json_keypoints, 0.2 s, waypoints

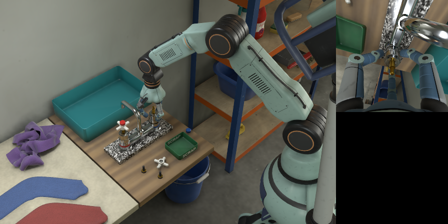R 511 -183 98, -1 1 -100, 70 -71 -1, 43, tips 0 -29 146, 26 15 147, -25 14 146. Base. Camera 181 983 1226, 17 -72 -68, -97 -23 0
{"arm": {"points": [512.5, -184.1, 218.4, 489.0, -161.2, 98.8, 532.8, -205.8, 98.0], "thumb": [0.0, -29.3, 146.5], "index": [25.7, 14.5, 146.6], "middle": [-25.2, 14.4, 146.1]}, "base": [0.0, 0.0, 0.000]}

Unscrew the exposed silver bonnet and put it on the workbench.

{"arm": {"points": [511.8, -183.9, 218.6, 502.3, -153.5, 98.8, 519.3, -213.7, 98.5], "thumb": [0.0, -28.9, 146.5], "index": [25.6, 14.4, 146.5], "middle": [-24.7, 14.4, 146.0]}, "base": [-0.2, 0.0, 0.000]}
